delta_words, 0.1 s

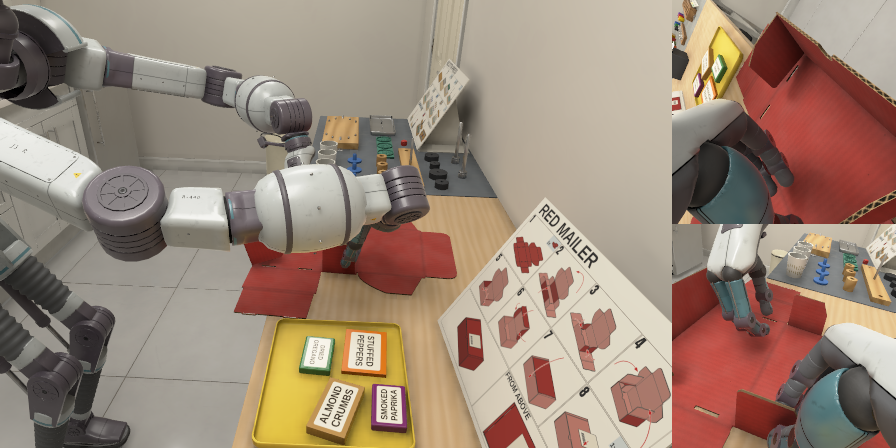R 39 553 893, -34 94 3, 9 0 100, 6, tips 22 44 154, 30 72 155, 6 69 155. L -39 552 1066, 41 90 11, 10 -16 98, 31, tips 22 -32 153, 30 -83 154, 6 -84 155. Base. Camera 1460, 1 47 88, 100 -3 0

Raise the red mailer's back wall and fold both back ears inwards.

R right 0 close 6t500505500i500494500m500495500 L left 1 down 25 near 2 tipright 1 close 1t500500499i500500500m500500500 B500500500
